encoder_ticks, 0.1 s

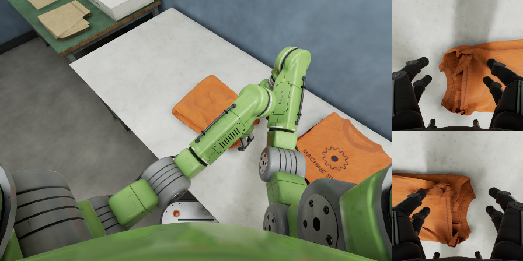R joints 11 -3 57 59 129 143 -115, 536 -266 87, 7 8 -99, -65 -75 -11, 107, tips 18 -62 147, 18 62 147, -18 62 147, -18 -62 147. L joints -50 -1 62 50 116 144 40, 394 -138 89, 8 8 -99, 65 75 11, 99, tips 18 58 147, 18 -58 147, -18 -57 147, -18 58 147. Torso joints 698. Base. Head 0 63. Camera 96 -2 724, 45 0 -89, 0 -100 0
2177,2017,2700,2723,3520,3673,745,107,18,-62,147,18,62,147,-18,62,147,-18,-62,147,1476,2032,2758,2612,3373,3685,2505,99,18,58,147,18,-58,147,-18,-57,147,-18,58,147,698,0,0,2048,2048,2766

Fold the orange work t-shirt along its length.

2175,2018,2692,2725,3526,3666,751,108,18,-62,146,18,62,147,-18,62,147,-18,-62,146,1474,2039,2751,2605,3371,3683,2507,100,18,58,147,18,-58,147,-18,-58,147,-18,58,146,698,0,0,2048,2048,2765
